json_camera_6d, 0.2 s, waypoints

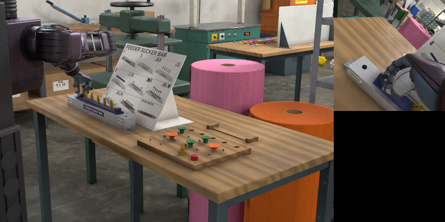R -361 -74 2053, -5 95 32, 71 -19 68, 16, tips 9 24 104, 20 53 105, 6 52 105, -9 36 47, -18 35 42. Base. Camera 550, 0 -96 -27
{"arm": {"position": [-0.361, -0.074, 2.053], "rotation": [-0.705, -0.264, 0.658, 0.707, -0.191, 0.681], "gripper": 0.016, "thumb": [0.009, 0.024, 0.104], "index": [0.020, 0.053, 0.105], "middle": [0.006, 0.052, 0.105], "ring": [-0.009, 0.036, 0.047], "little": [-0.018, 0.035, 0.042]}, "base": [0.000, 0.000, 0.000]}

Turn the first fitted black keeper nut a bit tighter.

{"arm": {"position": [-0.364, -0.074, 2.054], "rotation": [-0.639, -0.285, 0.714, 0.767, -0.172, 0.618], "gripper": 0.001, "thumb": [0.022, 0.058, 0.087], "index": [0.017, 0.032, 0.095], "middle": [0.005, 0.039, 0.099], "ring": [-0.009, 0.036, 0.046], "little": [-0.018, 0.035, 0.042]}, "base": [0.000, 0.000, 0.000]}
